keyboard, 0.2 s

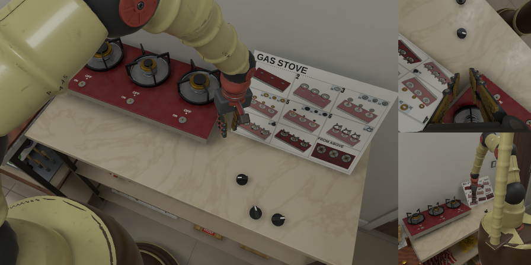R 81 793 478, 0 100 0, -95 0 -32, 26. Base. Camera 1790, -1 87 50, 100 1 0

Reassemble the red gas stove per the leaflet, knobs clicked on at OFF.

> d5 f8 s14 q8
